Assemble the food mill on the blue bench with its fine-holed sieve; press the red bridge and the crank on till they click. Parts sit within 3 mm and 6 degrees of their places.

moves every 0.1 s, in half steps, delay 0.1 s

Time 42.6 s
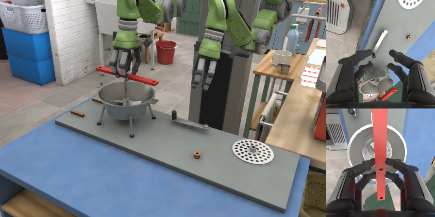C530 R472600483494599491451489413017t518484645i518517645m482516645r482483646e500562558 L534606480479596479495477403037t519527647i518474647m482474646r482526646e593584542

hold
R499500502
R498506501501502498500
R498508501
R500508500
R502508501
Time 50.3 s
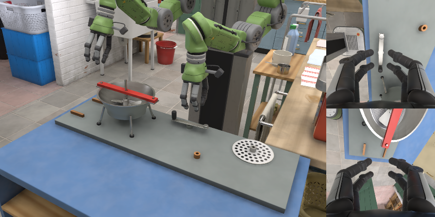C530 R442597510476594475482471406038t519473646i518527647m482526646r482474647e499575578 L530621474505600498452500412031t519524646i518476646m482476647r482524647e580577528

R477500522498494508500
R488498511
R496498505
hold
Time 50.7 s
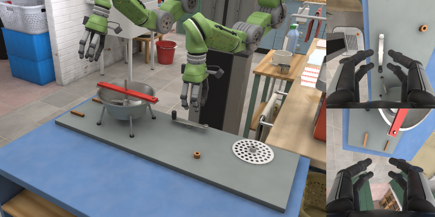C530 R435597515473592472489468406038t519473646i518527647m482526646r482474647e498578581 L530621474505600497452500412031t519524646i518476646m482476647r482524647e580577528

hold
hold
L499502502
L497516503501500498500
L495532503499502498500
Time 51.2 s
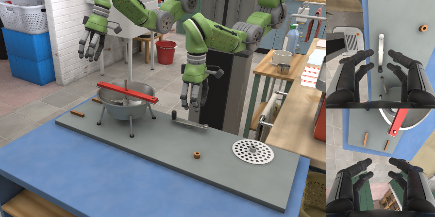C530 R435597515473592472489468406038t519473646i518527647m482526646r482474647e499578581 L530622474505600497452500412031t519524646i518476646m482476647r482524647e580577529

L493548504499502498500
L492556506499500496500
L493554504
L495544503498502499500
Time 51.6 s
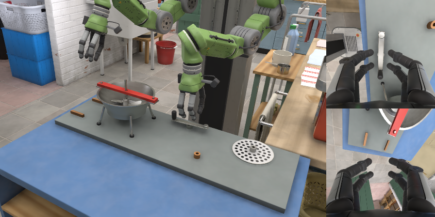C530 R435597515473592472489468406038t519473646i518527647m482526646r482474647e498578581 L529631474508600497451502413031t519524646i518476646m482476647r482524647e579581528

L499532502
L503524503
L504512501
hold
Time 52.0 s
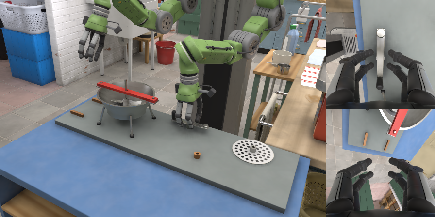C530 R435597515473592472488468406038t519473646i518527647m482526646r482474647e499578581 L528639475509600497451501413031t519524646i518476646m482476647r482524647e579585529

hold
Lt500498500i500502500m500503500r500497500
L501500502t500492500i500508500m500509500r500491500
Lt500489500i500511500m500512500r500488500
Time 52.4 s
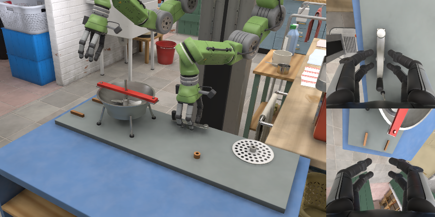C530 R435597515473592472488468406038t519473646i518527647m482526646r482474647e499578581 L528640474508600497451501413029t519522646i518477646m482478647r482522647e579585529

Lt500499500i500502500m500503499r500497499
L502498501t500495499i500508498m500509497r500491497
Lt500492497i500513495m500514494r500486494
Lt500489495i500516493m500517493r500483493
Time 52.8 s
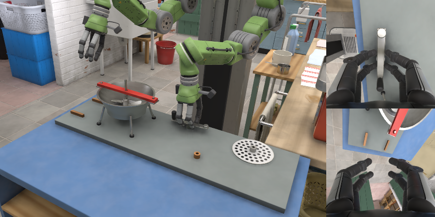C530 R435597515473592472488468406038t519473646i518527647m482526646r482474647e499578581 L528640475508600497451501413015t519516646i518485646m482485646r482515646e579585529

Lt500490496i500514494
Lt500491496
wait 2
L500488500
L499476502
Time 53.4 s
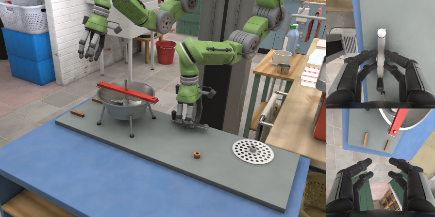C530 R435597515473592472488468406038t519473646i518527647m482526646r482474647e499578581 L528640475508600497451501413013t519515646i518486646m482486646r482514646e579585529

L499470502
L498466501
L491458503
L484444505
